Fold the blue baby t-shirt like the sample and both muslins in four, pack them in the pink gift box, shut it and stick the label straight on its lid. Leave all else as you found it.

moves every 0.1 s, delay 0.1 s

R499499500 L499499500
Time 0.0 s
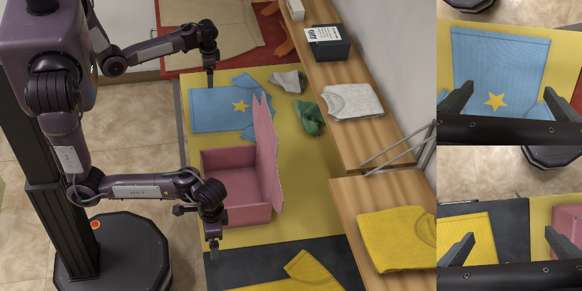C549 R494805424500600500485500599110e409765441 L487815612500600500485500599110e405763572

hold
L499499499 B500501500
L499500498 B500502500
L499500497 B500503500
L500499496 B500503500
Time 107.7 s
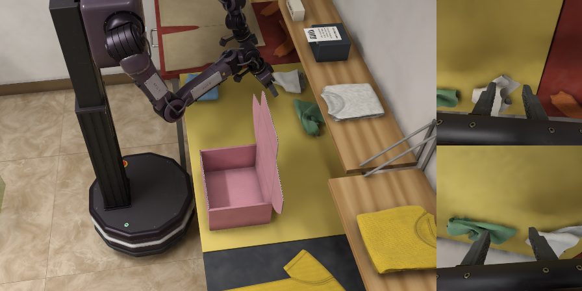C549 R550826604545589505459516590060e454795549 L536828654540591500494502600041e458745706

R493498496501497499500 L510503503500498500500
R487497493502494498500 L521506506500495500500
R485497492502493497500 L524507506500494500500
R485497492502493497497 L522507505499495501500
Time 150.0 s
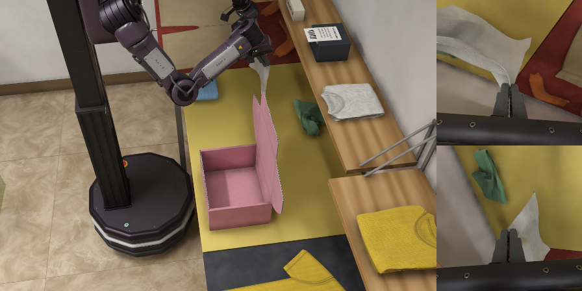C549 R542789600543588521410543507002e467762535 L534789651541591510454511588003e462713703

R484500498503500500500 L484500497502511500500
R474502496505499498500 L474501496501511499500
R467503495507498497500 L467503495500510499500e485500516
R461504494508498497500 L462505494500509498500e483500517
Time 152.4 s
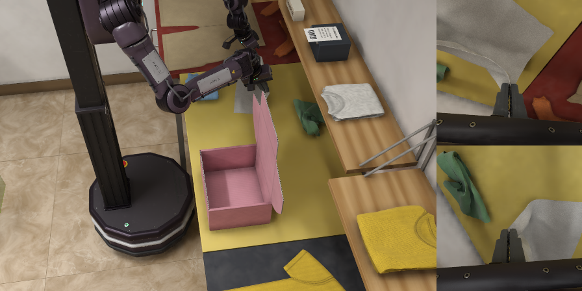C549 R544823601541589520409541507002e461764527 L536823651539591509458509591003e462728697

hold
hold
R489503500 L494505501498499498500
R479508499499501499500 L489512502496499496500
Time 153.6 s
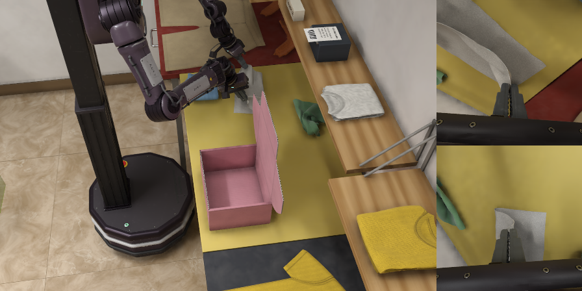C549 R522835601546588515411545509002e454764517 L525837653551586495457530585003e449734707

R480516501 L487512501493499497500e492504504
R485515500499501499500 L490511500493499498500
R492513500499501499500 L494511500495499499500
R497510500499500499500 L498510500498500499500
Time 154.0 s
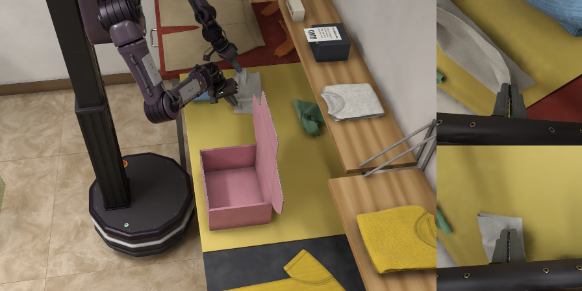C549 R513842601548587512412547510002e453763516 L519843654554583487457540581003e444736710

R500508500499500499500 L501509499499500499500
R502508499 L502507499499500499500
R504507499499500500500 L504506499
R504505499499500500500 L505506500499501500500
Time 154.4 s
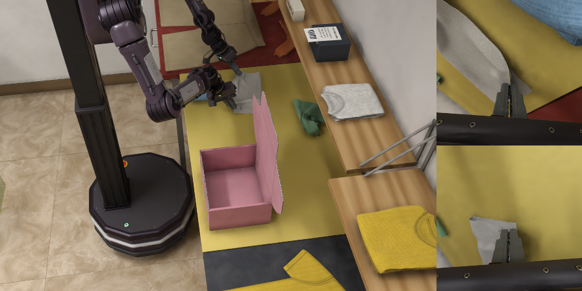C549 R513847601549586511413548510002e454764518 L519847654555582485457543579003e444738708

R503502499
L500500499
hold
hold
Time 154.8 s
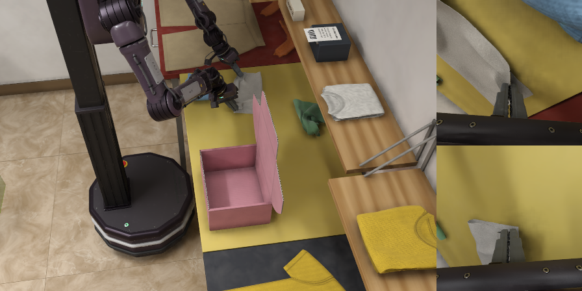C549 R515848601549587510413548510002e455764519 L521849654555582484458544579003e445739707

hold
hold
L502499502
L504499504
L503499504
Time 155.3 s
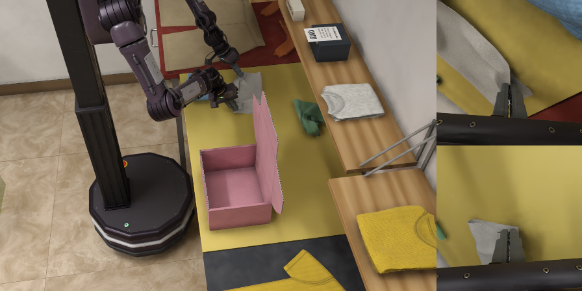C549 R515848601549587510413548510002e455764519 L522849655555582484458544579003e445739707

R499500499500500500514 L502499503500500500507
R499499499500500500507
hold
hold
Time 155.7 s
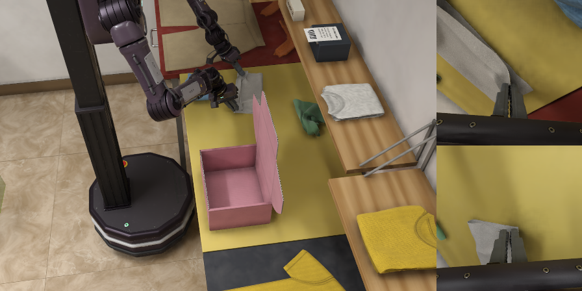C549 R515848601549587510413548510013e455764519 L523849656555582484458544579009e445739707

hold
hold
R499499499500500500507 L499498500500500499509
hold
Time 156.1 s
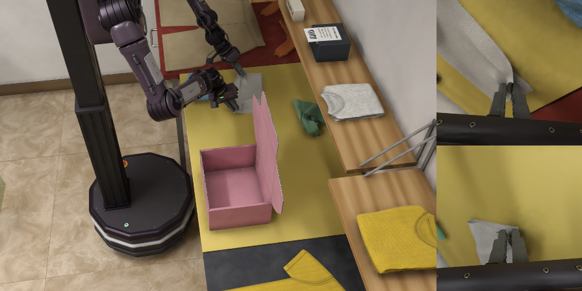C549 R515848601549587510413548510008e455764519 L523849656555582484458544579016e445739707

R499498500500500500514 L499498500500500500510
R498497500 L499497499
R497496499500501500500 L498497501
R496493498502503500500 L497493503501501500500
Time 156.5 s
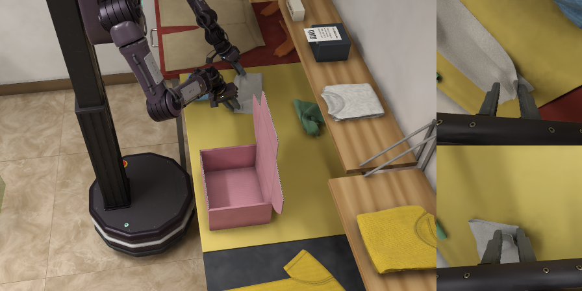C549 R514847601549587510413548510022e455764519 L523848656555582484458544579029e445739707

R494489496503505500500 L494488505503503499500e500490507
R490483494504506501500 L491483508503504499500
R488479492504506501500 L489480509503504499500
R488477491504506501500 L489479508503505499500
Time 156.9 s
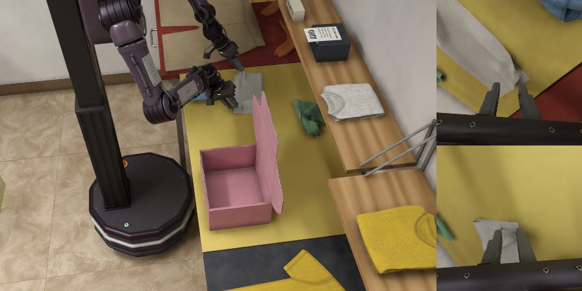C549 R511842599549587510413546519022e452764516 L520842659555582484462542583029e443735711

R490476491505506501500 L489479505503505499500
R492477490505506501500 L492480502504505500500
R494479488505507501503 L493483498506506501500
R495479486506508501500 L495483496506506501500e504488503
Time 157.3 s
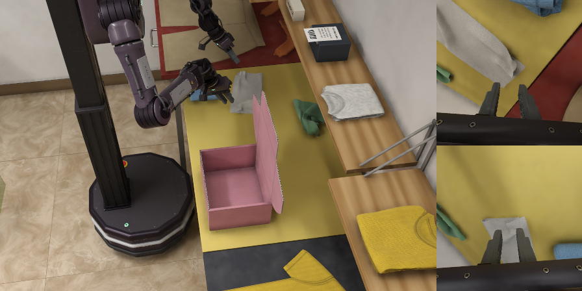C549 R507832595548587512415543530022e447762508 L516834661554582485469537588029e439729717

R495478485506508501500 L494483495506506502500
R494478483506508502500 L494483494506506502500
R495478481506508502500 L495484493506506501500
R496477479506508501500 L495484492506506501500
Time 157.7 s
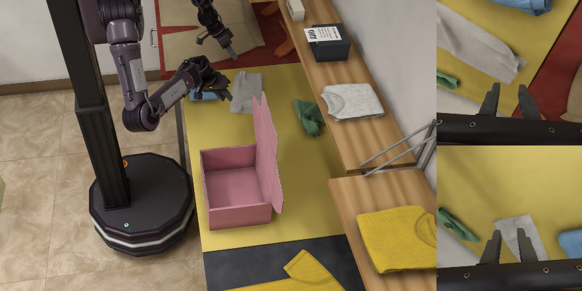C549 R505822588547587514418537544025e439759502 L514827659551585487477528593029e440724719

R497477477506508501500 L495484490507506502500
R497477476506508502500 L496484489507506502500
R498476474506508502503 L497484487506506502500
R498476472506508501500e467502505 L497484486506506501500e514493493
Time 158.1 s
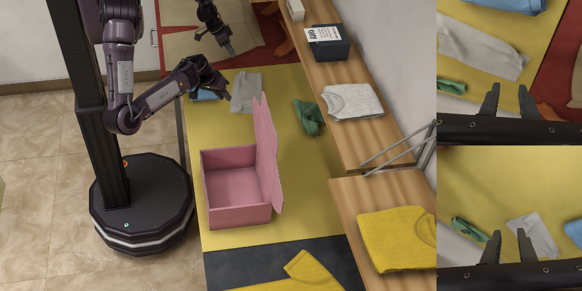C549 R504812578547587517424531557025e426758498 L512820654548587491485518597029e442721718

R499475471506508501500e470504511 L497485485506506501500
R501475469506508501500e473509519 L497485483506506502500
R501475467505508501500e482512522 L498485481506505502500
R501475465505509502500e496510515 L498485479506506502500
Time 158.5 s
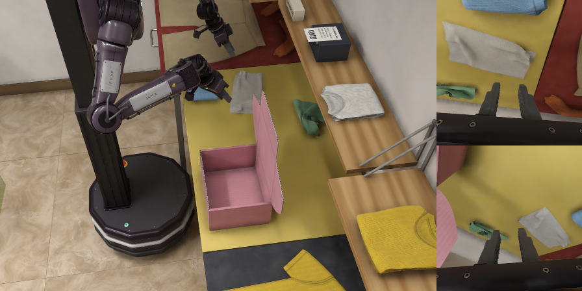C549 R504801565548586519431524568028e412759501 L511813647546589495494509599029e448718715

R502475464506509502500e509497494 L499485477507506501500
R503474462506508502500e515478468 L500486475507506501500
R503475464505507502503e514467458 L500488475506505502500
R502483478504505501500e509476472 L500491484504503501500
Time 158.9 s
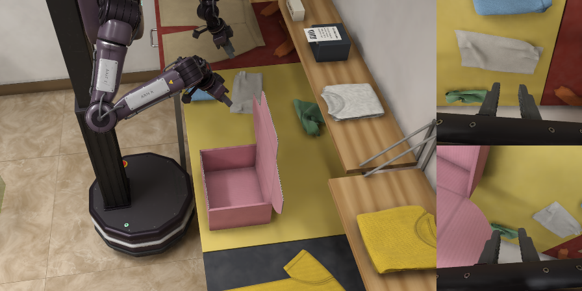C549 R505790549548585520439516578028e412756498 L511807637543590499503499600029e458717707

hold
R499498502500500500500
L499499503499500500500
L499500502
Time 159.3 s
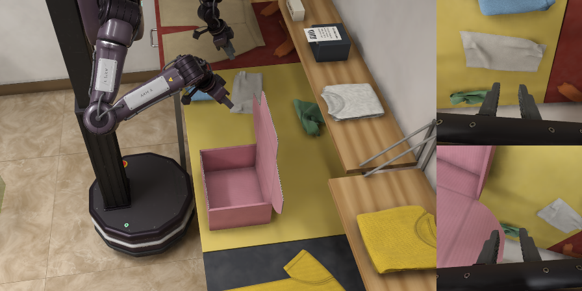C549 R506787545548585521441513580031e413750491 L511806635543590501505497600029e462717703

L499500500
hold
hold
hold
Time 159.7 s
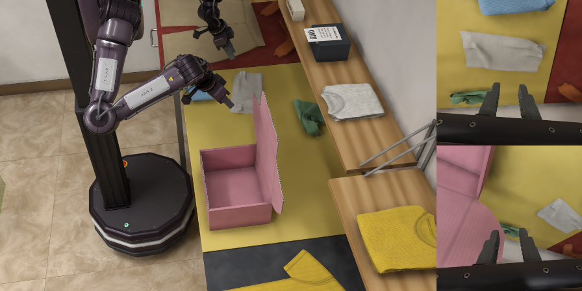C549 R506787545548585521441513580031e413750491 L511806635543590501505497600029e461717703

hold
hold
hold
R498499501 L499500502
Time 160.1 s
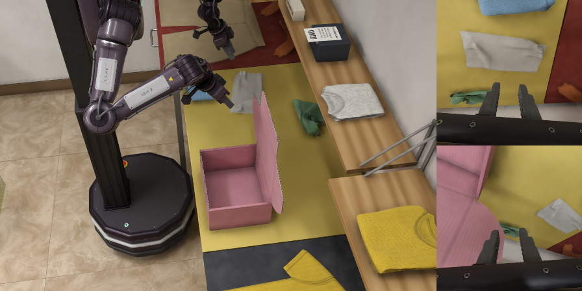C549 R506787545548585521441513580031e413750491 L511806635543590500505497600029e462717703

hold
hold
R499499501
hold
B500497500
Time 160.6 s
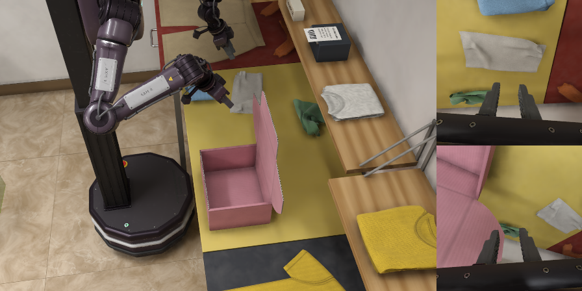C549 R506787546548585521441513580031e414750491 L511806635543590500505497600029e461717703

B500487500
B500473500
B501461500
B501455500
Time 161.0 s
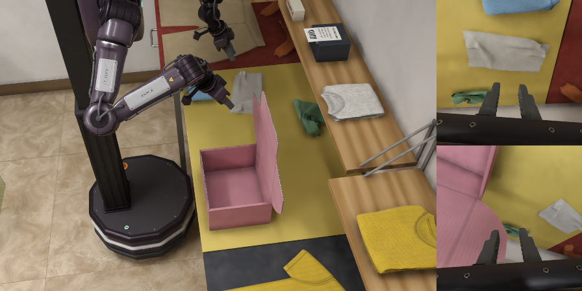C549 R507787542548585521441514580031e415750486 L512806631543590500505498600029e462717698

B501454499
B501458499
B501468500
B500481500
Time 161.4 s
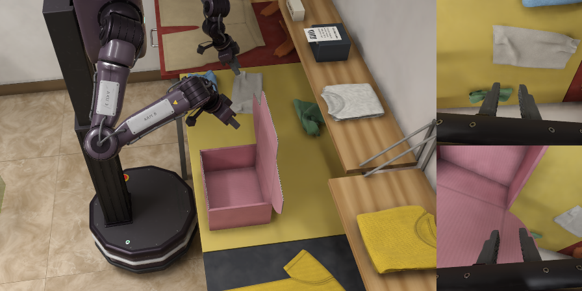C549 R511788519548585522441513580031e419750466 L517806609543590501505497600029e467717678

hold
hold
hold
hold
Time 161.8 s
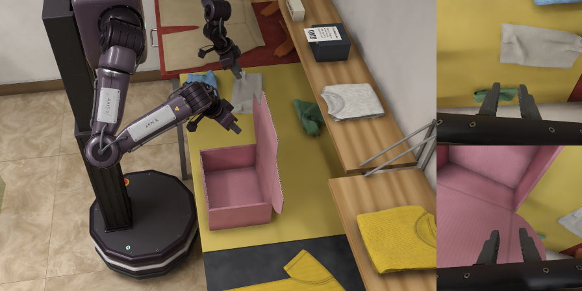C549 R512787516548585521441513580031e420750462 L517806606543590500505497600029e467717674

hold
hold
hold
hold
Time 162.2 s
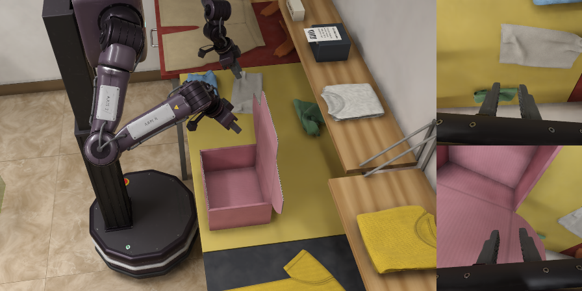C549 R512787516548585521441513580031e419750462 L518806605543590500505497600029e468717674

hold
hold
R499501500 L499501500
R499506499e502506500 L499505499e501506499
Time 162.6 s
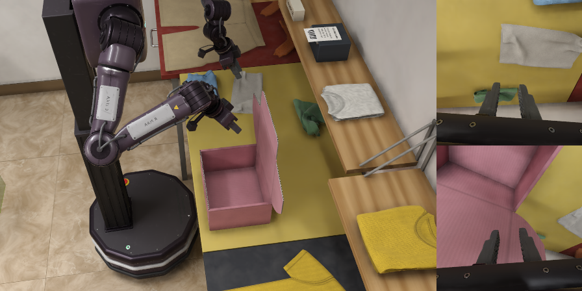C549 R512787516548585521441513580031e420750462 L517806606543590500505497600029e467717674

R499513500e503514499 L499513500e500514500
R499520501e502520500 L499520501e500520500
R499525501e498523502 L499525501e500523499
R498524501e498523502 L499524501e500523499
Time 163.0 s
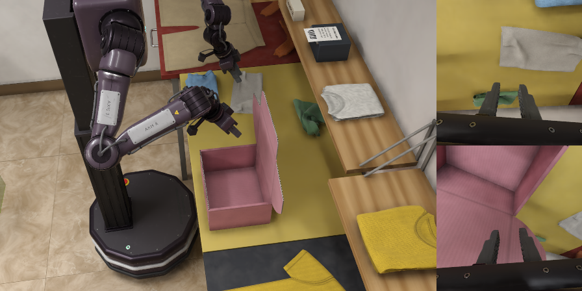C549 R512793516548585521441513580031e419755462 L517812605543590500505497600029e467723674

R498520500e502521500 L499520501e500521500
R499518500e503520499 L499519501e500520500
R499519500e503520500 L498519500e500520500
R499519500e502520500 L498519500e500520500
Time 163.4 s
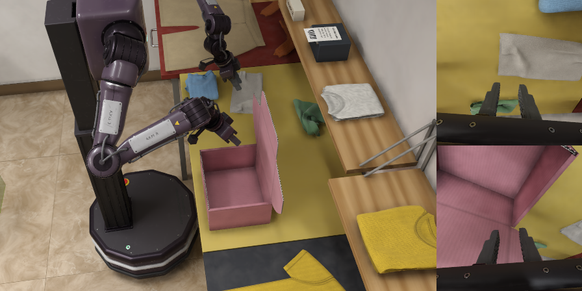C549 R512803516548585521441513580031e418765463 L518822605543590500505497600029e467732673

R499519501e503520499 L499518501e500520500
R499516501e506519497 L499516501e501518500
R498509500e508515496 L499509501e501513500
R498502500e505507498
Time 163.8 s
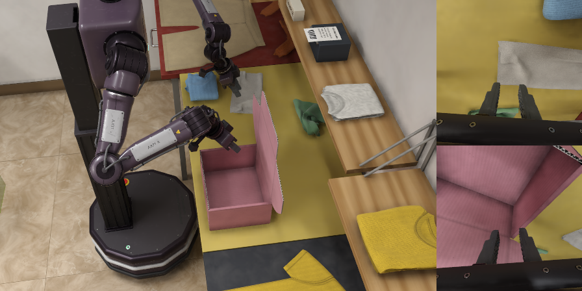C549 R512811516548585521441513580031e419773462 L517830605543590500505497600029e467741674

hold
L499500500
hold
hold
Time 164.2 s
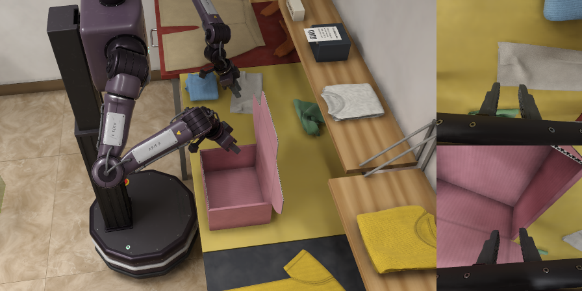C549 R512812516548585521441513580031e419775462 L517831605543590500505497600029e468742674

L506511496501500502500
L513521492502500504500
L515523490502500504500
L513520492502500504500
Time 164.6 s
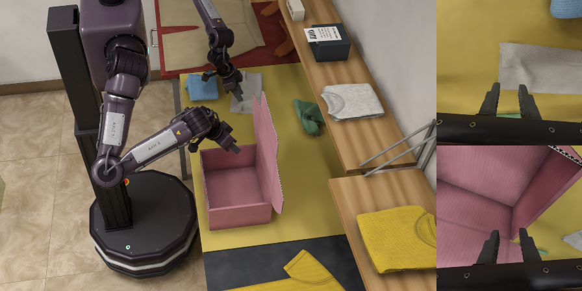C549 R512812516548585521441513580031e419775462 L520836604540592502505496600029e470745669

L509518494502500504500
L506516496502500503500
L503514498501500502500
L502512500
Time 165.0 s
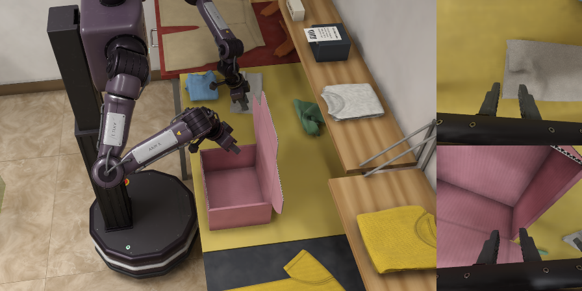C549 R512812516548585521441513580031e419775462 L525844600534594505505493600029e474749661

L501510501e502502494
L501509501
L501507500
L499506500
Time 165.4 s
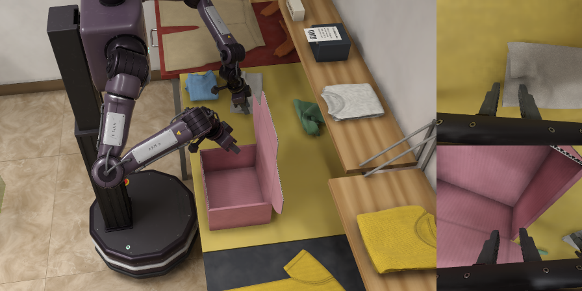C549 R512812516548585521441513580031e419775462 L527849600534594505505493600029e475750658

L499503501
hold
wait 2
L499501501
hold
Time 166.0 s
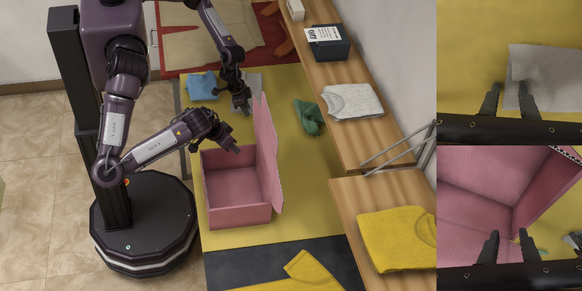C549 R512812516548585521441513580031e419775462 L527851600534594505505493600028e474751658

L499502501
L499502501501500500497
L500502502
L500502503500500500492
L500502504
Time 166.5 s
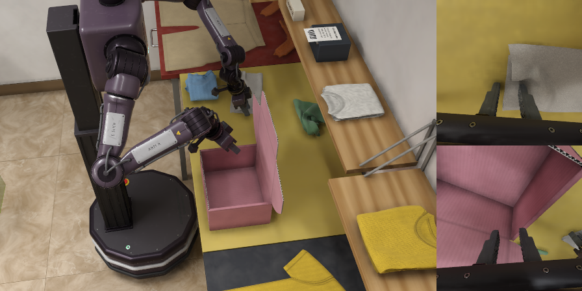C549 R512812516548585521441513580031e419775462 L527851600534594505505493600029e475751658

L499502504501500500486
L499501505
L499501505500500500494
R499499501 L500502506
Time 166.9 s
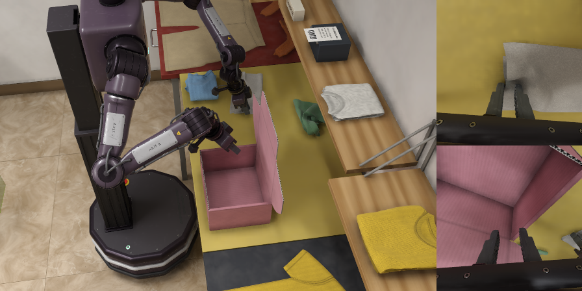C549 R512812516548585521441513580031e419775462 L527851601534594505505493600011e474751658

L499502505500500500496
L499502504
L499503504
L499503505501500500495
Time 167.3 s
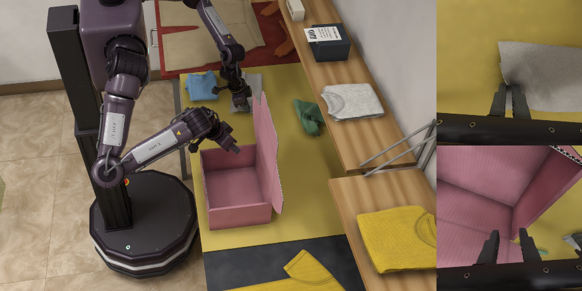C549 R512812516548585521441513580031e420775462 L527851602534594504506493600009e474751659

L499503505501500500495
hold
hold
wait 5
L499496503499500500500
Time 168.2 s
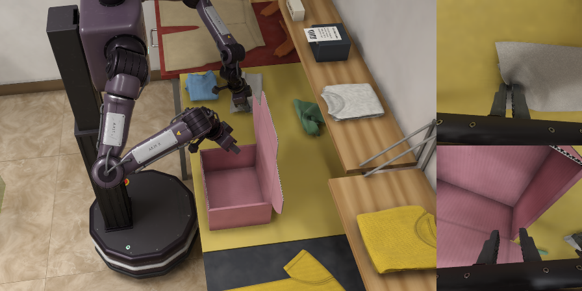C549 R512812516548585521441513580031e420775462 L527851603534594505506493600008e474751660

L499491505
L500488506499499500500
L499486507499499500500
L499485507498500500500
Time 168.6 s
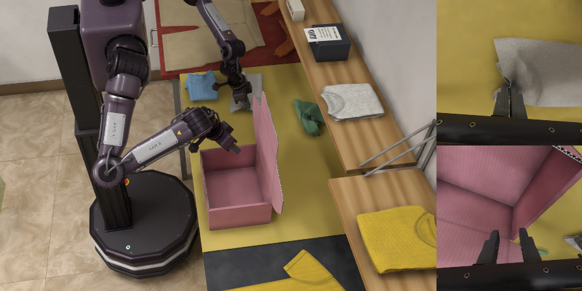C549 R512812516548585521441513580031e420775462 L527847605534594504505494600002e473749662

L499484508
L500483511498500500500
L500482513496500500500
L500482515496501500500e491487518
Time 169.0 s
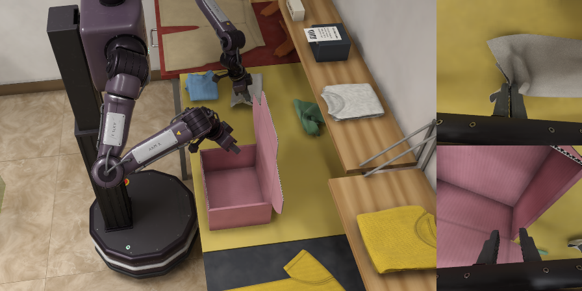C549 R512812516548585521441513580031e419775462 L527840608534594501505497600002e471746668

L500482517496501500500
L500484518496501500500
L500486518496501500500
L500489519495501500500
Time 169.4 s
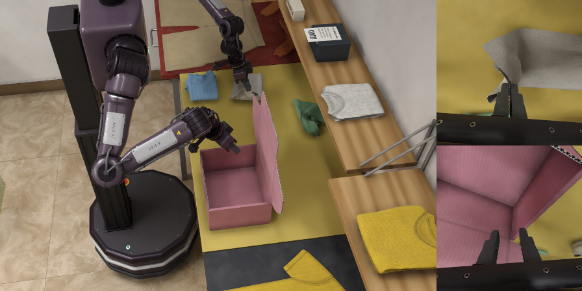C549 R512812516548585521441513580031e419775462 L528833616534594495507503600002e466741676

L501491520495501500500
L500493520495501500500
L500494521494501499500
L501496522494501499500
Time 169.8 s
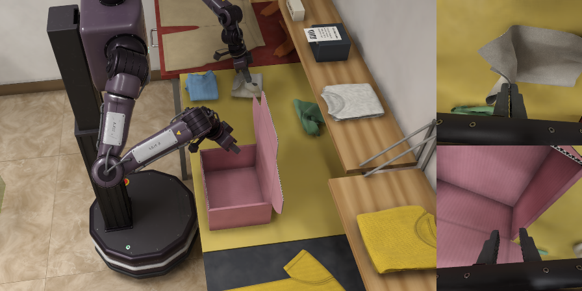C549 R512812516548585521441513580031e419775462 L528829624534593487508511599002e458739684

L501497521495501500500
L500498513497500500500
hold
hold
